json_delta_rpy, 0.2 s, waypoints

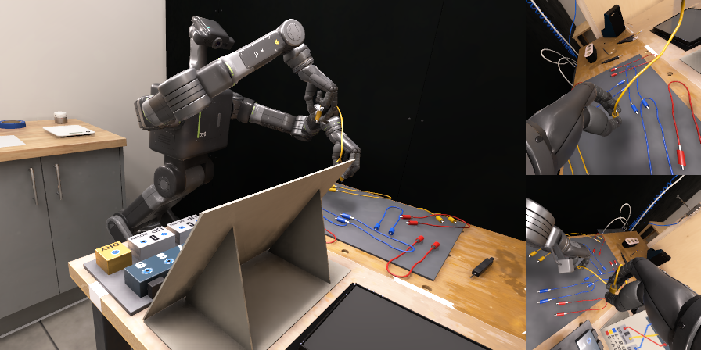R 529 -90 1182, -1 7 -100, 93 37 1, 5, tips 16 35 124, 23 53 124, 6 57 126, -10 43 56, -22 42 51. L 593 41 994, 3 -22 -98, -99 12 -6, 6, tips 16 -36 124, 24 -56 125, 6 -58 125, -10 -42 56, -22 -42 51. Base. Camera 809 -953 1292, -43 85 -32, 88 47 8

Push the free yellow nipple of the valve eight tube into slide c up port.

{"right": {"position": {"x": -39.2, "y": -32.6, "z": -20.0}, "rotation": {"roll": -5.8, "pitch": -2.0, "yaw": 3.7}, "grip": 0.00, "thumb": {"thumb_x": 0.0, "thumb_y": 11.0, "thumb_z": -4.0}, "index": {"index_x": -0.6, "index_y": -3.0, "index_z": -1.1}, "middle": {"middle_x": -0.1, "middle_y": -6.9, "middle_z": -3.0}, "ring": {"ring_x": -0.2, "ring_y": -0.6, "ring_z": 0.6}, "little": {"little_x": 0.3, "little_y": 0.1, "little_z": 0.1}}, "left": {"position": {"x": -64.5, "y": 56.0, "z": 50.0}, "rotation": {"roll": 9.1, "pitch": -0.7, "yaw": -9.0}, "grip": 0.00, "thumb": {"thumb_x": 0.2, "thumb_y": -11.5, "thumb_z": -4.1}, "index": {"index_x": -1.5, "index_y": 5.2, "index_z": -2.0}, "middle": {"middle_x": -0.5, "middle_y": 7.6, "middle_z": -3.2}, "ring": {"ring_x": -0.3, "ring_y": -0.2, "ring_z": -0.1}, "little": {"little_x": 0.6, "little_y": 0.9, "little_z": 0.4}}, "base": {"forward": 0.4, "left": -0.9, "turn_left": 0.1}}
